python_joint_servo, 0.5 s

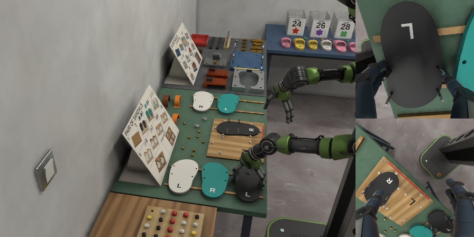R joints -18 -36 126 -36 -70 -116, 278 -221 172, 0 0 -100, -77 64 0, 126, tips 0 -73 145, 12 71 147, -12 72 147. L joints -21 -15 87 -12 -34 -162, 388 115 22, 0 1 -100, 98 -19 -1, 110, tips 0 63 146, 12 -64 147, -12 -64 147. Torso joints 816. Base. Camera 449 1327 1139, 17 -81 -56, -98 -20 0
right.servo_j([-0.314, -0.635, 2.203, -0.622, -1.215, -2.018])
right.gripper.move(0.126)
right.move_thumb(0.000, -0.073, 0.145)
right.move_index(0.012, 0.071, 0.147)
right.move_middle(-0.012, 0.072, 0.147)
left.servo_j([-0.373, -0.253, 1.515, -0.213, -0.587, -2.827])
left.gripper.move(0.110)
left.move_thumb(0.000, 0.063, 0.146)
left.move_index(0.012, -0.064, 0.147)
left.move_middle(-0.012, -0.064, 0.147)
torso.move(0.816)
base.move(0.000, 0.000, 0.000)

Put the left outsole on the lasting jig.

right.move_thumb(0.000, -0.074, 0.145)
right.move_middle(-0.012, 0.072, 0.146)
left.servo_j([-0.395, -0.273, 1.614, -0.241, -0.673, -2.778])
left.gripper.move(0.095)
left.move_thumb(0.000, 0.037, 0.147)
left.move_index(0.012, -0.042, 0.149)
left.move_middle(-0.012, -0.042, 0.149)
